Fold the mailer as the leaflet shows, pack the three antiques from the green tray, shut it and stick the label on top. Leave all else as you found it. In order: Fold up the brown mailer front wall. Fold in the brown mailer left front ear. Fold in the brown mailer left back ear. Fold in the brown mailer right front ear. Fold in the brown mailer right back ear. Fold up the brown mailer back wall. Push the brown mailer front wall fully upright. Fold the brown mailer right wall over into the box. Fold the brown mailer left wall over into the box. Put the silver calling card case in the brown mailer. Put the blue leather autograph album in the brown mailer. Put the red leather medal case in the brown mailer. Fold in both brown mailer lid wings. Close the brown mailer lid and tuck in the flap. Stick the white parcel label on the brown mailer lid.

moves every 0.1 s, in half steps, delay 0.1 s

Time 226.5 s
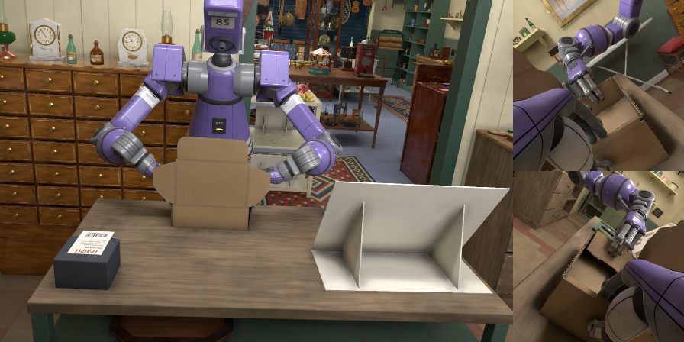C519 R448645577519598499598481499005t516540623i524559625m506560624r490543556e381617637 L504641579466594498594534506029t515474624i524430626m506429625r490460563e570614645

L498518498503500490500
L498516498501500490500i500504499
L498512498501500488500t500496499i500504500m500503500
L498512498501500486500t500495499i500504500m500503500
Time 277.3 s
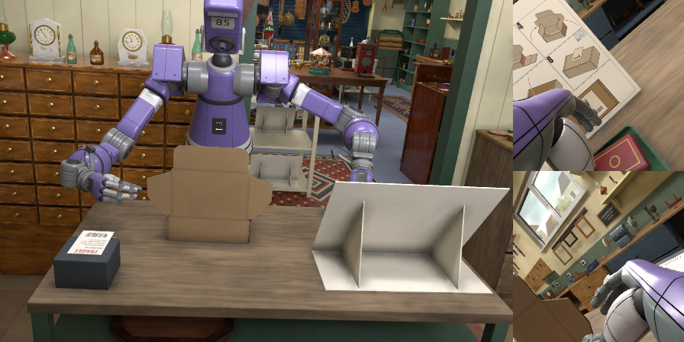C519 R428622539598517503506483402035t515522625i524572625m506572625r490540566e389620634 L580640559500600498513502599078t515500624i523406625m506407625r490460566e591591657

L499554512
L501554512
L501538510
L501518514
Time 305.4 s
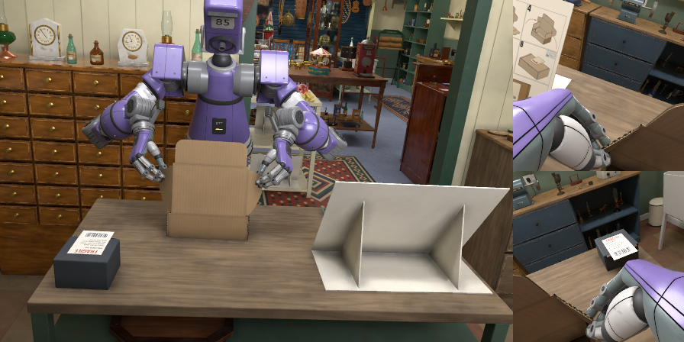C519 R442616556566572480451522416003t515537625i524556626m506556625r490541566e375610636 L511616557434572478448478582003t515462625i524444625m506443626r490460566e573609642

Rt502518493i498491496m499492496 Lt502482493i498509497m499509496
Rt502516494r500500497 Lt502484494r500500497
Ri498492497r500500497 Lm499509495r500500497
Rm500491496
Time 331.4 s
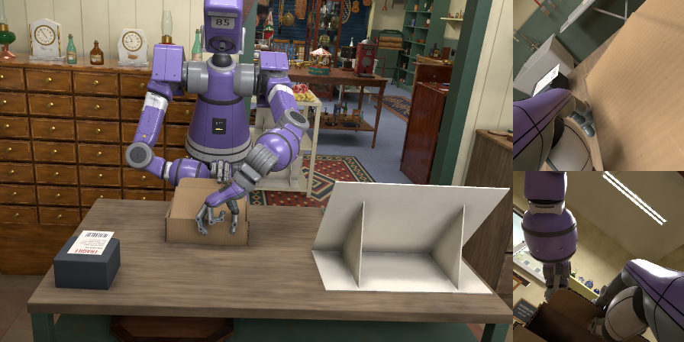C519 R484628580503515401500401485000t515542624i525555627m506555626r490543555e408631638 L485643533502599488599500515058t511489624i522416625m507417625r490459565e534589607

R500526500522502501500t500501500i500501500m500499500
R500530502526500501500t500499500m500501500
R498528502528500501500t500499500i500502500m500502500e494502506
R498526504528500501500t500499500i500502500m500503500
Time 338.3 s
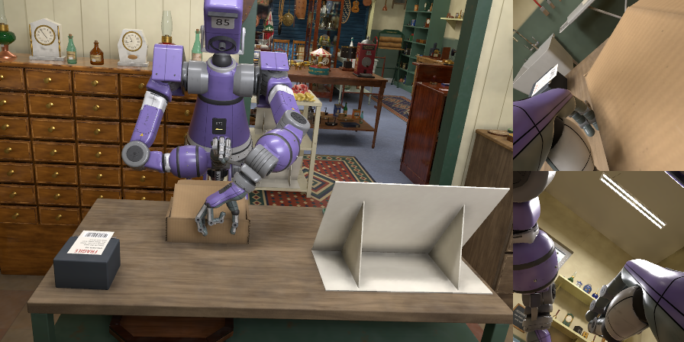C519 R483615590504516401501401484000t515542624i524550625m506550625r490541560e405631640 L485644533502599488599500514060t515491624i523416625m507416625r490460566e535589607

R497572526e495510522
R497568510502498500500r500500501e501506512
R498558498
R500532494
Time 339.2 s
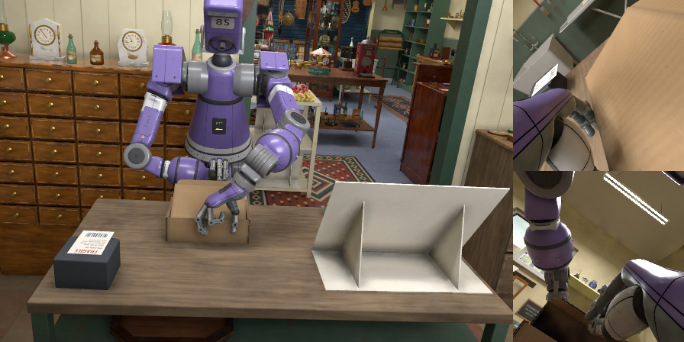C519 R482631593506517402501401483000t515542624i524551625m506550625r490541561e405633644 L485644533502599488599500514060t515491624i523416625m507416625r490460566e535589607

R500498500
R502492496
R502486492
R503490486m500498499
R501498480
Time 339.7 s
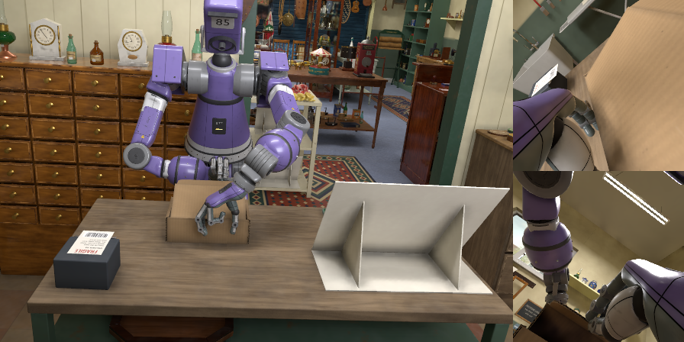C519 R483629591506517402501401483000t515542624i524551625m506550625r490541561e405633643 L485644533502599488599500514060t515491624i523416625m507416625r490460566e535589607

R501502476
R501502474m499499500
R501504472
R502506470
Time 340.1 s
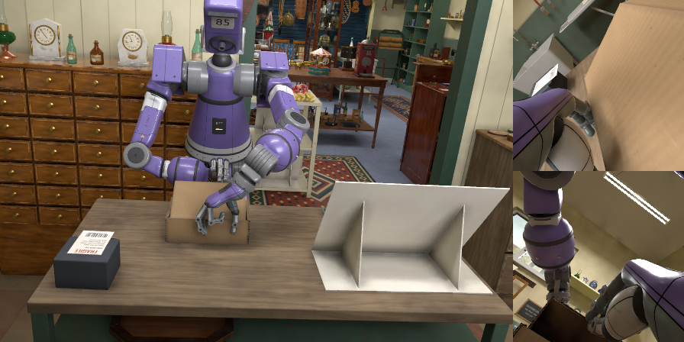C519 R483630586506517402501401483000t515542624i524550625m506549624r490541561e405632641 L485644533502599488599500515060t514491624i523416625m507416625r490460566e534589607

R500508466 Li501500500
R500508466 Li502500501
R500508466502500500500e507492482 Lt502500501
R500508468m500499500
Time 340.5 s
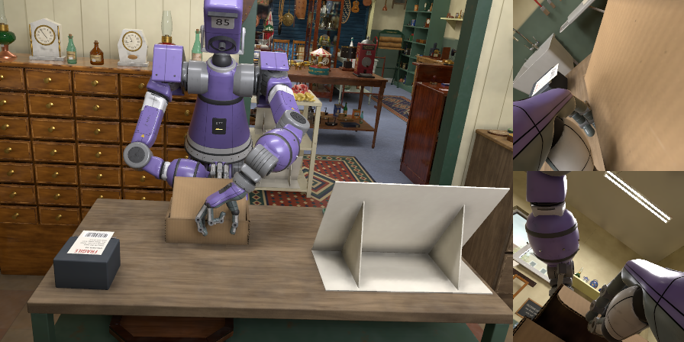C519 R484631580506517402501402483000t515542624i524550625m505549624r490541561e406631638 L485644533502599488599500515061t514491624i523415626m507416625r490460566e534589607

R500508470504502500500
R499508472m500501500 Li501502500
R499508472504500500500t500503499 Lt502499500
R499508474504500500500
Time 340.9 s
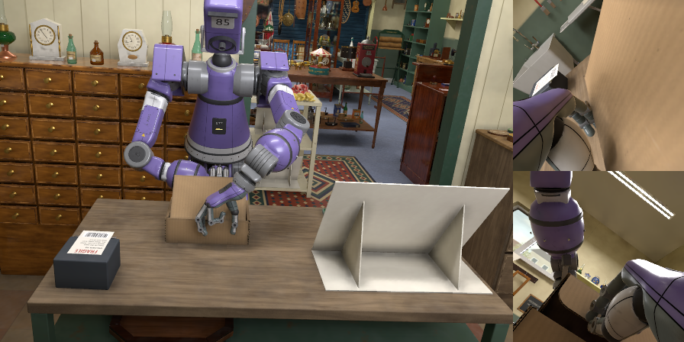C519 R484633574506520402501402480000t515542624i524550625m505550625r490541561e408630637 L485644533502599488599500515061t515491625i524415626m507416625r490460566e534589607

R499504482m500499500 Lt502499499i501502500
R498502492
hold
Li501502500
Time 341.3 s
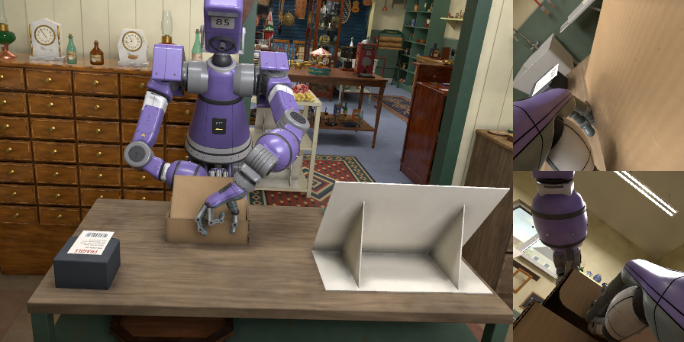C519 R484634572506521402501402479000t515542624i524550625m505550625r490541561e408630636 L485644533502599488599500515059t515490624i524416626m507416625r490460566e534589607

hold
Rm501499499
L500498502
L500482502i501502499
L500466504
L500458508t500501500
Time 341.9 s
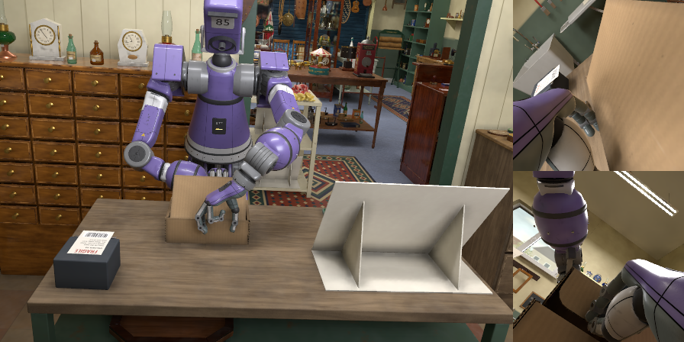C519 R484634572506521402501402479000t515542624i524550625m506550625r490541561e408630636 L485640533502599488599500515058t516490624i524418625m507416625r490460566e536588607

L499460514i501499500
L499464526t499500500
R500500498 L496466540i500498500e545508514
L497468550
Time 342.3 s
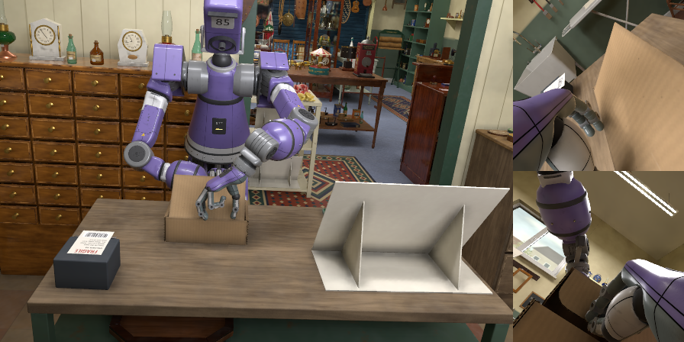C519 R484634572506521402501402479000t515542624i524550625m506550625r490541561e408630636 L485632538502599488599500515059t516491624i524417625m507416625r490460566e544587608

L497468552i500498500
L498476548i501499501
L498484546502500500500
L498494542
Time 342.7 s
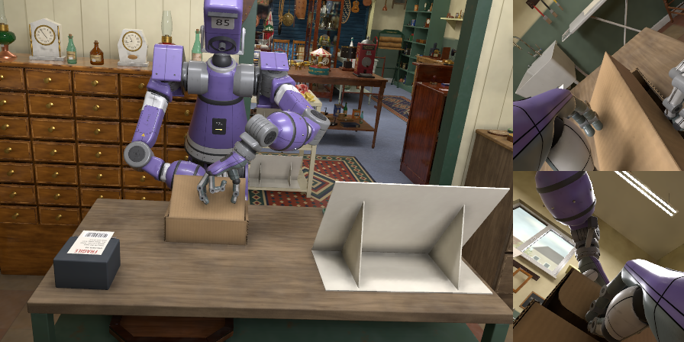C519 R484634572506521402501402479000t515541624i523549625m506550625r490541561e408630636 L484626548502599487599500515060t515490624i523415625m507416625r490460566e553587612

L498502538
L498510532i502501500
L499514526i502502500
L499512516
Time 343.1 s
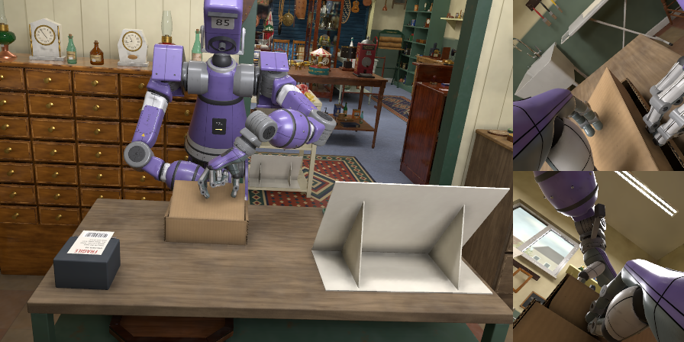C519 R484634573506521402501402479000t515541624i523548624m506550625r490541561e408630636 L484626555501599487599501516060t515490624i523415625m507416625r490460566e557589615

hold
Ri501501501
Ri501502501 Lt501501501
Rt500504498 Li503502500
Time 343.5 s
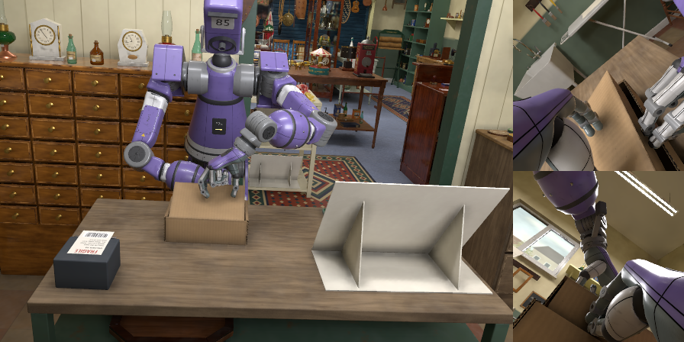C519 R484634573506521402501402479000t515540624i523547625m506550624r490541561e408630636 L484626556501599488599501516060t515490624i523415625m507416625r490460566e558589615

hold
R500498500t500503498
R499496516t500498500i502508502m500504501r500500501
R494494532t500489500i503516502m500512501r500499503
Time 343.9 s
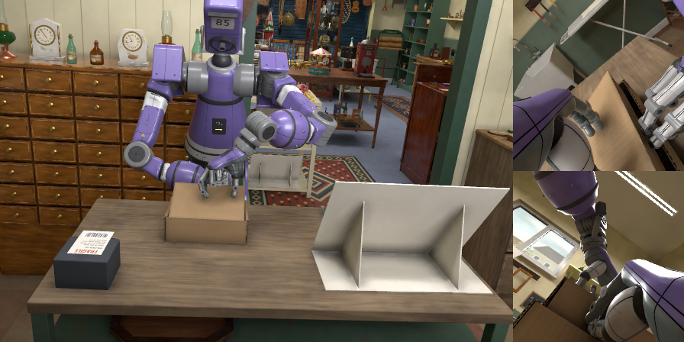C519 R484634574506521402501402479000t514540624i523548625m506550624r490541561e407631637 L484626556501599488599501515060t515491625i524415625m507416625r490460566e557589615

R474490535502500500500t500483501i502518502m501517502r500499505 Li501502501
R448490529504500500500t500485500i500515500m500516500e445486511 L500504500
R421490516506500500500i499510499e423474512 L500514506t500500499
R402488507508502500500t500497500i499505499e405464517 L499524510500500500500i500502500
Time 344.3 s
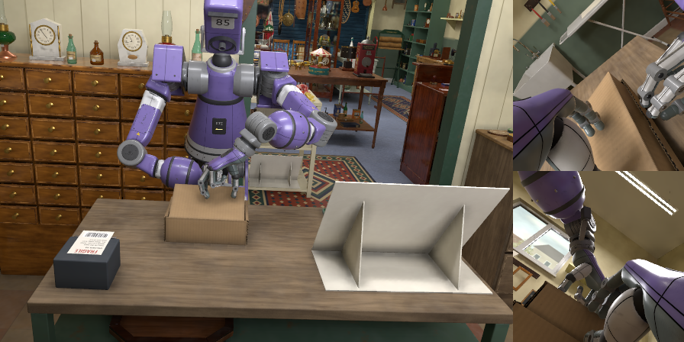C519 R473631580506524403502403476029t514524624i525568626m507568625r490540566e396628640 L484628557501599488599500515060t515491625i525416626m507416625r490460566e558589615

R394488505510502501500e403458521 L499528510
R394486503510502501500e405448523 L499526510i499501499
R392488495508502500500t500501500e409440523 L500524508
R395490483508502500500i499499500e419434522 L500522506i499499499
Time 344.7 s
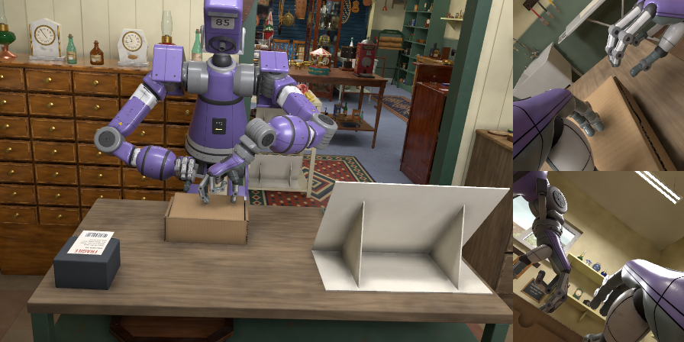C519 R450629580505531405502405469032t514523624i524570625m506569625r490540566e375617645 L484633559501599488599501515060t516491624i524417625m507416625r490460566e559592617

R404496463510502501500e433438517 L500522504i500499500
R413502445510502501500e449442509 L500516502
R417506434508502500500e462446504
R422506428508502500500e470452500 Li501498500
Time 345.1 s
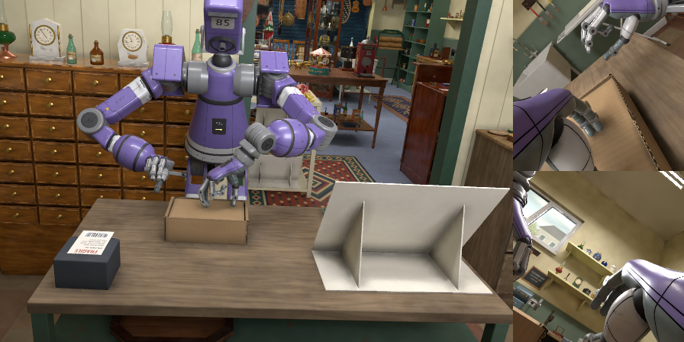C519 R431629570504537407502407463030t515524624i523569625m506569625r490540566e364604647 L484635559501599488599501515060t516491624i523417625m507416625r490460566e559593618

R422506426510502501500 L500508500i501498500
R424506426510502501500 Li501498501
R430508420510502501500 Lt499499501
R440510415508502500500 L500508500500500498500
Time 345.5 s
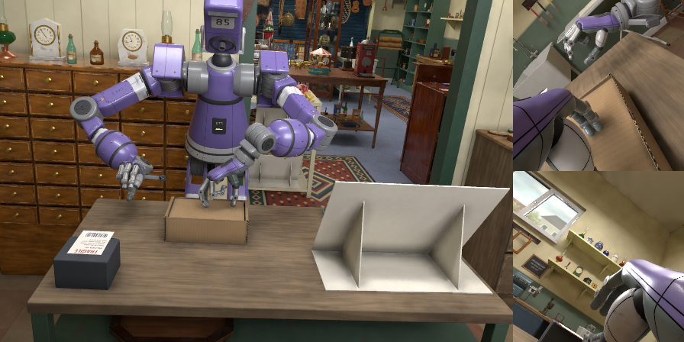C519 R415631554503544410501410456030t515524624i523569625m506569625r490540566e360597646 L484635559500599488599501515060t515491624i523417625m507416625r490460566e559593618

R464512412508502500500 L500508500i501497500
R489512411506500500500e526508457
R505512410506500500500e535514448 Li501496500
R510512412e541518448
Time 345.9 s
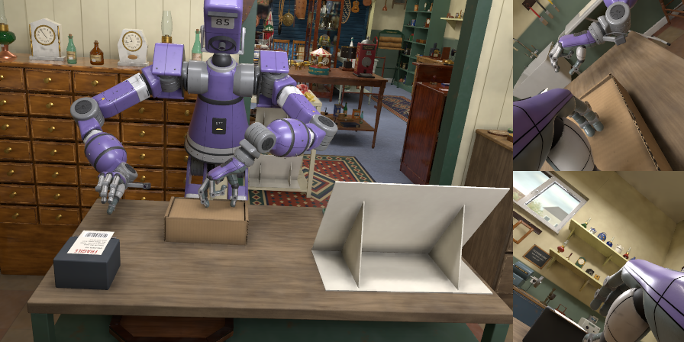C519 R410634535502548412501412452030t514524624i523569625m506569625r490540566e364598638 L484635559501599488599501516059t515491625i523417625m507416625r490460566e559593618

R515514411504502500500e549520446 Lt500500499
R514512417504502500500e551516451 Li502496500
R511508448
hold
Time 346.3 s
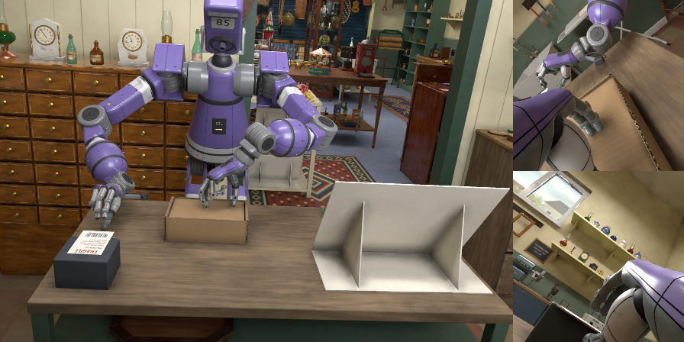C519 R412636519502550413501413450030t515524624i523569625m506569625r490540566e374601629 L484635559501599488599501515059t515490624i524417625m507416625r490460566e559594618

hold
Li501495500
Li501495501
hold
R502502500
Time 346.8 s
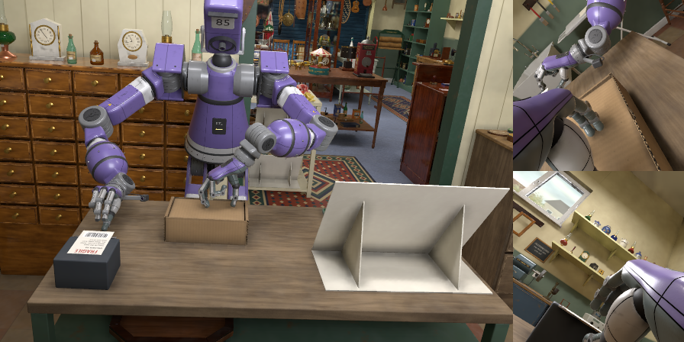C519 R412636519501550413501413450030t514524624i523569625m506569625r490540566e374602629 L484635559500599488599502516059t515491624i524416626m507416625r490460566e559594618

hold
hold
hold
R501506482t500504500i500495500m500495500 L500494500t500493500i500503499m500506500
R502510466 L504478496t500488500i500509499m500511500
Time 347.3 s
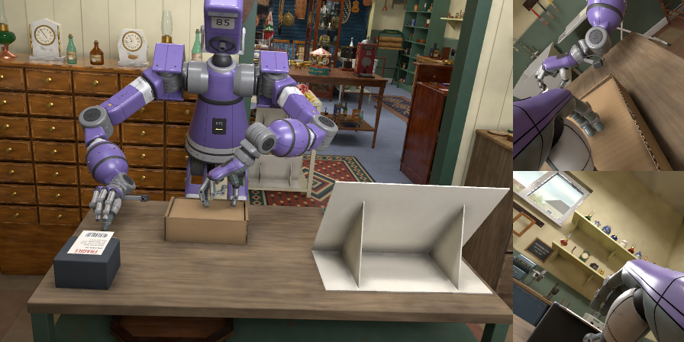C519 R412637518501550413501413450029t515524624i523568625m506569625r490540566e375602628 L484635559501599488599501515059t515490624i524415626m507417625r490460566e559593618

R502508462t500504500i500495500m500495500 L513466489t500487500i500510499m500512500
R502504468t500504500i500495500m500495500 L523466485502502500500t500489500i500511500m500512500
R501502472t500504500i500495500m500495500 L533470480t500491500i500512500m500510500
R499502476502500500500t500504500i500495500m500495500 L539474474502504500500t500493500m500505500
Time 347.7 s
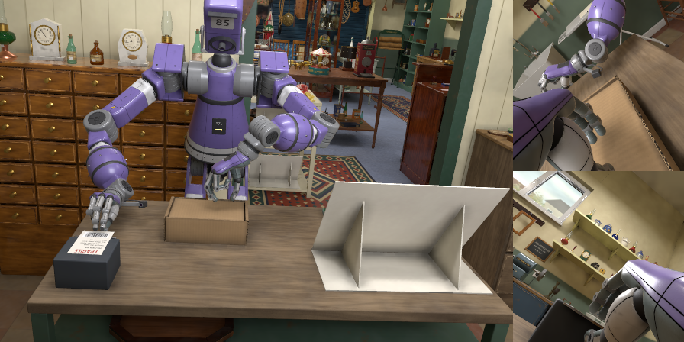C519 R413638510501550413501413450017t515530624i524561625m506562625r490540566e380603624 L488628556501599489599501514030t515475624i524430625m507432625r490460566e560590617

R501502486t500504500i500495500m500495500 L543478472504504500500t500499500i500505500m500504500
R500500494t500504500i500495500m500495500 L539480474504504500500t500498500i500502500
Rt500504500i500495500m500495500 L525488485
Rt500504500i500500499m500495500 L508496494t501492498i499505499m499504498r500500498
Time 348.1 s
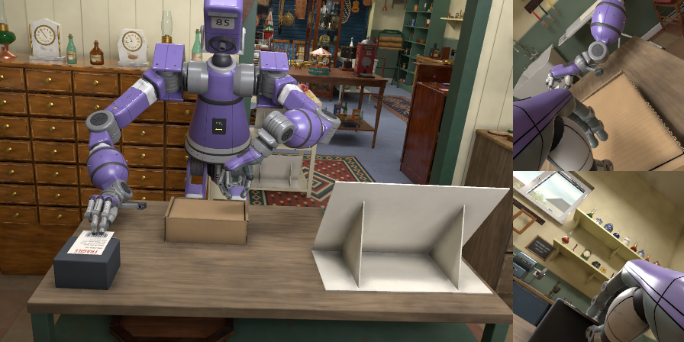C519 R413638508502550414501414450007t515534624i524556626m506556626r490540566e382603622 L496624552500600491599501512022t515472624i524435625m507436625r490460566e560587616

Rt500504500i500501499m500500499 L500500498500500500500t500501500i499500500m500501500r500501500
Rt500504500m500501499 Lt500495499i499503499m500503499r500500499
Rt500504500 L500500500t499502501i500498500m500498501r500500501
Rt500504500i500501501 Lt500499500i500501500m500501500
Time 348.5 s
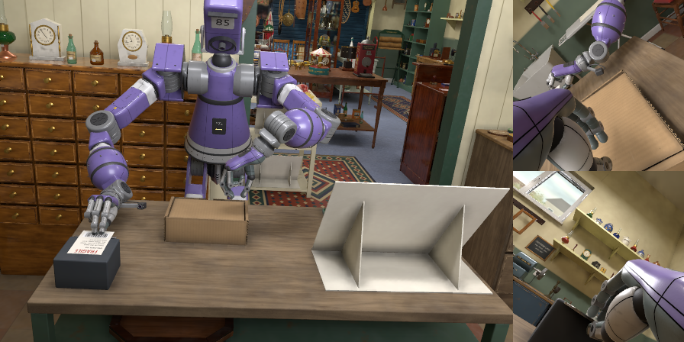C519 R413638508502550414501414450004t515539624i524557625m507557625r490540566e382603622 L496624551500600491599501511015t515468623i523438625m506438625r490460565e560587616

Rt500505500 Lt500502501i501498501m500498501
Rt501510497i499496499m499495498r500500499
Rt503520491i498490496m499489495r500500497
Rt504528485i497485493m499484492 Lm500499500
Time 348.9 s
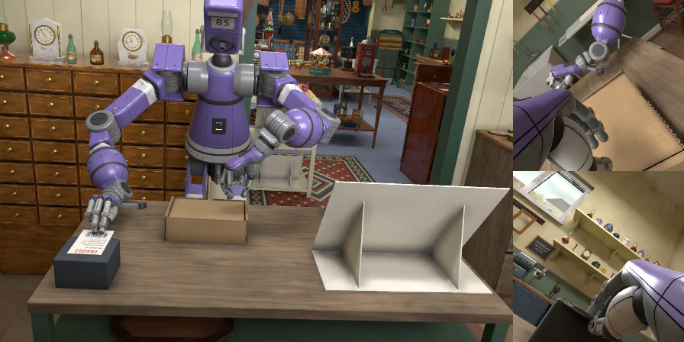C519 R413638508502550413501413450000t515543624i524557625m506558625r490540565e382603623 L496624551500600491599501511019t515470624i524436625m506436625r490460566e560587616

R500502500t504524487r500500497
R500492504t503524488i497485494m498483492r500500497
R502480508
R503464512r500500497
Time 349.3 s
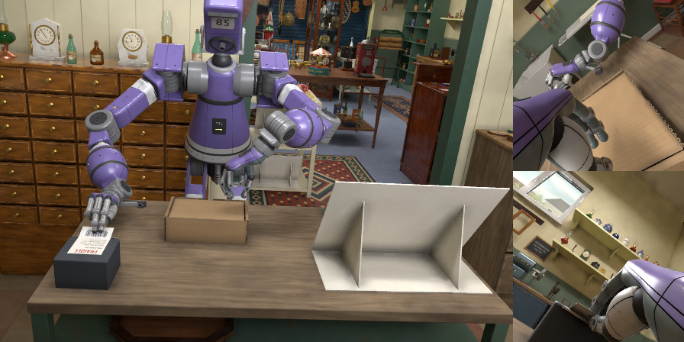C519 R413635508502550414501414450000t515546623i522555625m505555625r490540561e380602623 L496624551500600491599501512020t515470624i524436625m506436625r490460566e560587616

R503454514r500501497e474476509
R505446512m501487492e474472507
R507446512r500501497e474474507
R509442512e476474507
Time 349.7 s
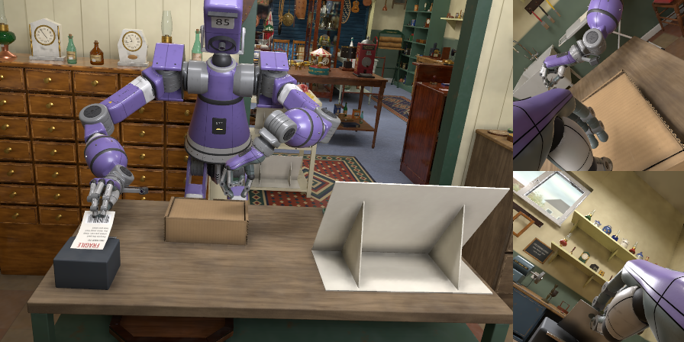C519 R414625512501550414501414450000t514545623i522556625m501553624r490542558e374597625 L496624551500600491599501512020t515470624i524436625m506436625r490460566e560587616

R509444512e480476507
R506462508t503523488i498485493m504488493r500501499e488484503
hold
hold
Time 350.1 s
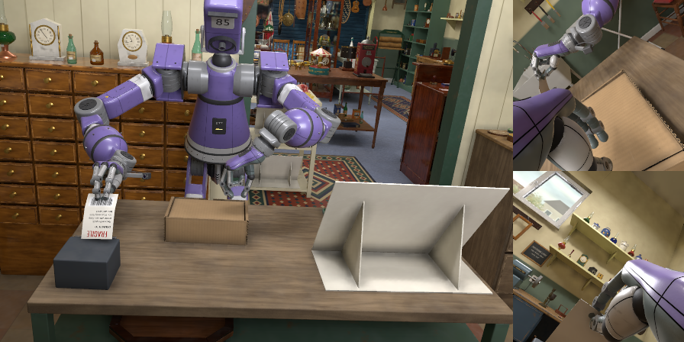C519 R415617514501551414501414449000t515545623i522556625m504554624r490542556e372594626 L496624551500600491599501512020t515470624i524436625m506436625r490460566e560587616

Rt501522488r500501500
hold
hold
R500500500
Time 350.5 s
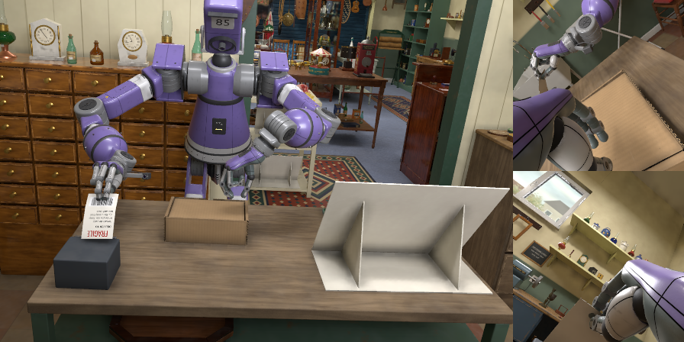C519 R415617513501550414501414450000t515545622i522556625m504554624r490543556e372594626 L496624551500600491599501512020t515470624i524436625m506436625r490460566e560587616

R498498500
Rt500522489
hold
hold
R527494527500498502500
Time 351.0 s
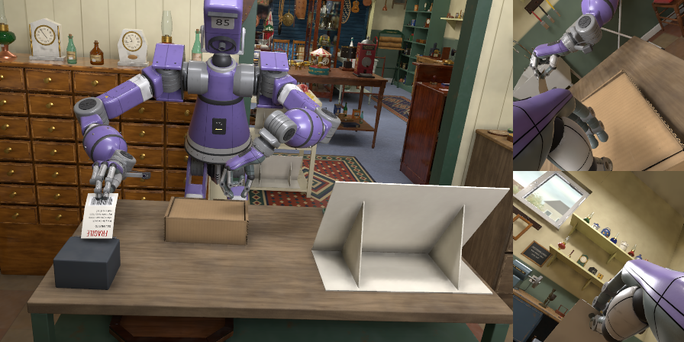C519 R415617513502550414501414450000t515545622i522556625m504554624r490543556e371594626 L496624551500600491599501512020t515470624i524436625m506436625r490460566e560587616

R551486555500496504500
R561484565
R561486565500496504500t499521490e494498508
R561486563500496504500e496498504
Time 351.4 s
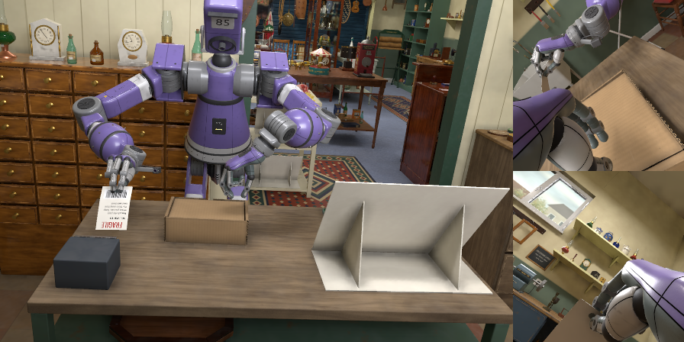C519 R425614524502550414504414450000t515545622i522555625m504554624r490543556e369594629 L496624551500600491599501512020t515470624i524436625m506436625r490460566e560587616

R563484561500496504500e502502500
R565490559500496504500e508510496
R569494558500496504500e516516491
R571502552e525522485
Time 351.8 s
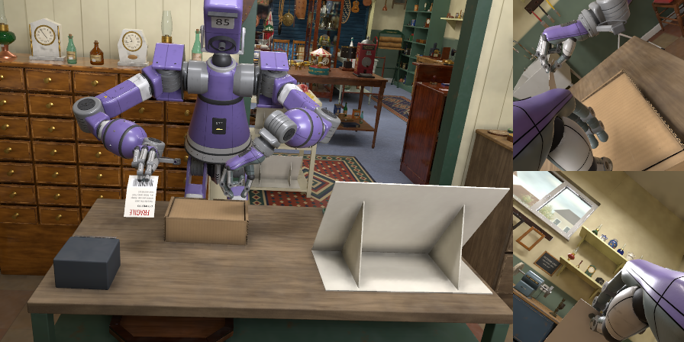C519 R439611538503550414508414450000t515545623i522555625m504554624r490543556e371595628 L496624551500600491599501512020t515470624i524436625m506436625r490460566e560587616

R574506548500496504500e533526482
R578508548e541530480
R578508546500496504500t498521490e545532478
R578508546e549532478
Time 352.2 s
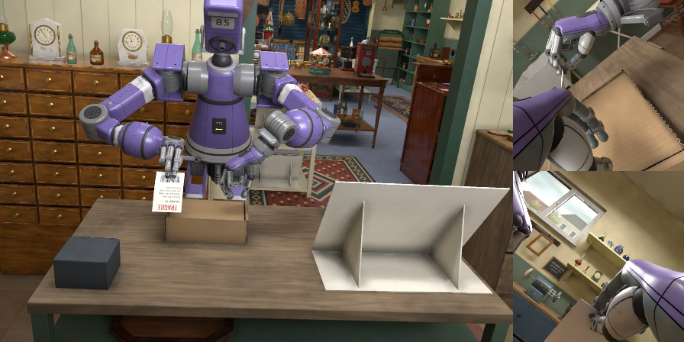C519 R455612548504550414511414450000t515545623i522555625m504554624r490543556e379602623 L496624551500600491599501512020t515470624i524436625m506436625r490460566e560587616

R574512544502498504500
R562516537
R547524530500496502500
R523530521
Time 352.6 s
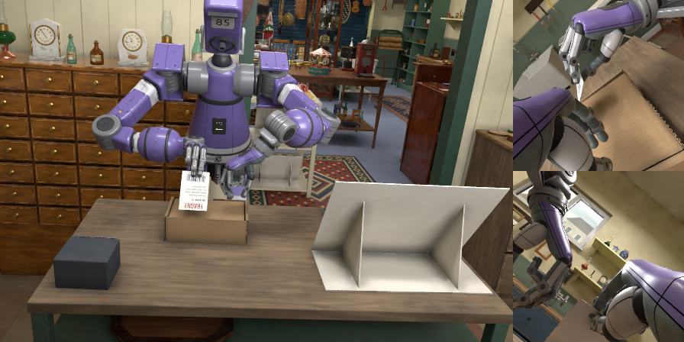C519 R469615557504551414514415450000t514545623i522555625m504554624r490543556e389608621 L496624551500600491599501512020t515470624i524436625m506436625r490460566e560587616

R505534514
R499538516e503512510
R501538522e501512510
R501538522t497521489e503516512
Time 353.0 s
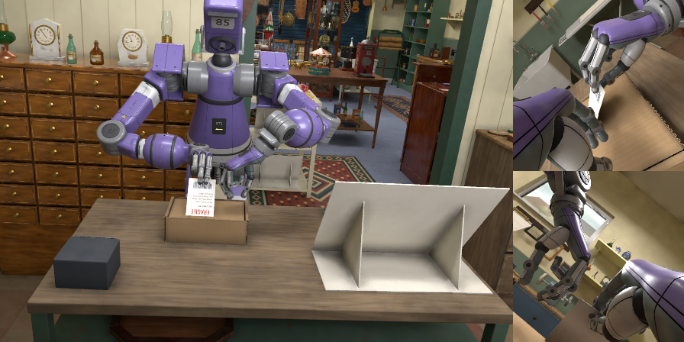C519 R471623561505550414515414451000t514545623i522555625m504554624r490543556e390612623 L496624551500600491599501512020t515470624i524436625m506436625r490460566e560587616

R499540520e503518514
R499532516
R499526512
R500516506
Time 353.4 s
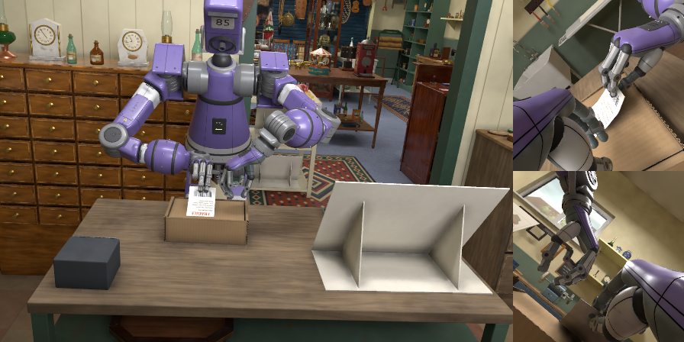C519 R471630565505551414515414451000t514545623i522555625m504554624r490543556e390615626 L496624551500600491599501512020t515470624i524436625m506436625r490460566e560587616

hold
hold
Rt497520490m501487492
hold
